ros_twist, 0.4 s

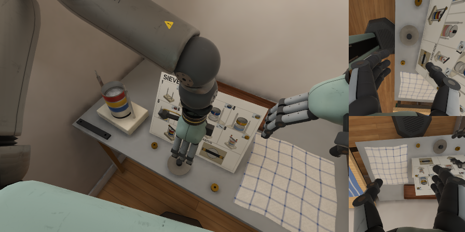R 354 -198 394, 1 0 -100, 24 97 0, 112, tips 0 -65 145, 23 64 147, 0 64 147, -23 64 147. L 370 26 228, 0 -1 -100, 97 -23 0, 80, tips 0 52 145, 23 -46 147, 0 -45 146, -23 -45 147. Base. Camera 126 16 690, 59 14 -80, 24 -97 0

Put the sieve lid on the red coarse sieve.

right_twist: {linear: {x: 0.001, y: 0.000, z: 0.000}, angular: {x: 0.00, y: 0.00, z: 0.00}}
right_gripper: {position: 0.112}
right_thumb: {thumb_x: 0.000, thumb_y: 0.000, thumb_z: 0.000}
right_index: {index_x: 0.000, index_y: 0.000, index_z: 0.000}
right_middle: {middle_x: 0.000, middle_y: 0.000, middle_z: 0.000}
right_ring: {ring_x: 0.000, ring_y: 0.000, ring_z: 0.000}
left_twist: {linear: {x: 0.027, y: 0.046, z: -0.256}, angular: {x: 0.00, y: 0.01, z: -0.01}}
left_gripper: {position: 0.056}
left_thumb: {thumb_x: 0.000, thumb_y: -0.024, thumb_z: 0.000}
left_index: {index_x: 0.000, index_y: 0.018, index_z: 0.000}
left_middle: {middle_x: 0.000, middle_y: 0.017, middle_z: 0.000}
left_ring: {ring_x: 0.000, ring_y: 0.016, ring_z: 0.000}
cmd_vel: {linear: {x: 0.000, y: 0.000}, angular: {z: 0.000}}
